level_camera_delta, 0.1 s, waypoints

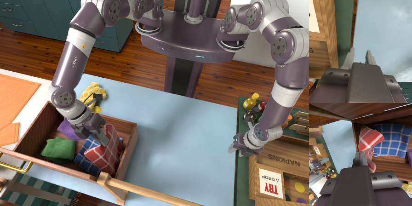R -172 631 249, 37 90 -24, -89 41 18, 3. L 362 789 268, -9 100 2, -96 -10 27, 36. Base. Camera 1657, 1 84 55, 100 -1 0

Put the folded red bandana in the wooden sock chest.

R480536507501500499501 L500500500 B500500500
